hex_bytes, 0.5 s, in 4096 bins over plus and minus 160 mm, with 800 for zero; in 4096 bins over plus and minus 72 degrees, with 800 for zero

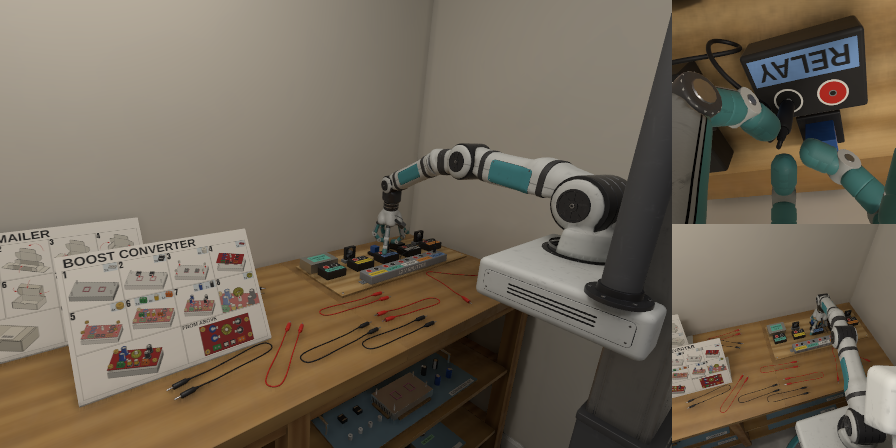R 238 489 1437, 3 99 14, -84 -5 54, 21, tips 0 -18 132, 113 -37 129, 11 15 132, -11 15 132, -110 -36 132. Base. Camera 570, 1 28 96, 100 -4 0

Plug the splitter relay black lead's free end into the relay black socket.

80C800824800800800DD18007FE8078008008007F97FF8088077FF8087F47FE7F2800800800
